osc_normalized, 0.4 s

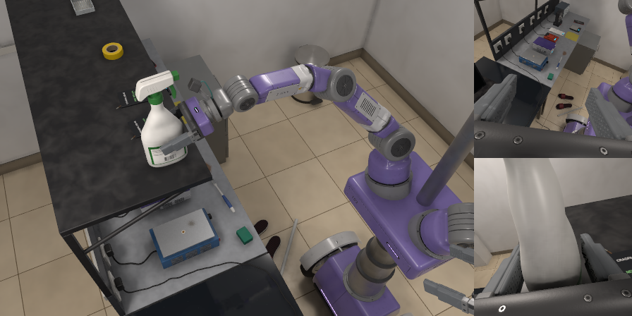R 739 -280 724, 97 0 -26, 0 -100 0, 72. L 341 273 715, 30 -82 -49, -94 -34 -1, 94. Camera 852 386 1497, -26 -55 -80, -90 43 1

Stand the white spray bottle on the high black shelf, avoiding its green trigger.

[0.000, 0.000, 0.000, 0.000, 0.000, 0.000, -1.00, 0.000, 0.000, 0.000, 0.000, 0.000, 0.000, -1.00]
